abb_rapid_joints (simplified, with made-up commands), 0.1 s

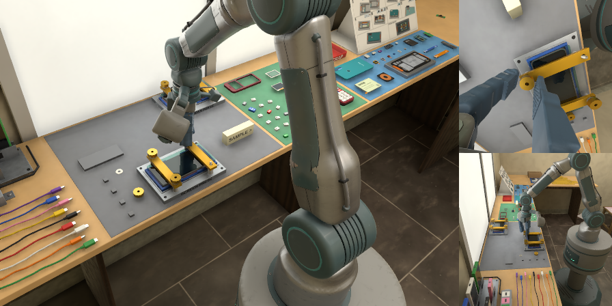R joints 26 21 114 3 47 -55, 453 -193 59, -2 6 -100, -45 89 6, 32. Torso joints 38. Base. Camera 22 474 760, 30 -67 -68, -88 -47 6
MoveAbsJ [25.7,21.0,114.3,3.1,47.3,-54.6], v10, fine, tool0;
g_MoveTo 31.8;
Set_torso [37.6];
Set_base [0.0,0.0,0.0];

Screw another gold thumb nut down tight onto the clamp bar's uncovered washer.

MoveAbsJ [25.8,21.1,114.1,1.0,48.1,-82.1], v100, fine, tool0;
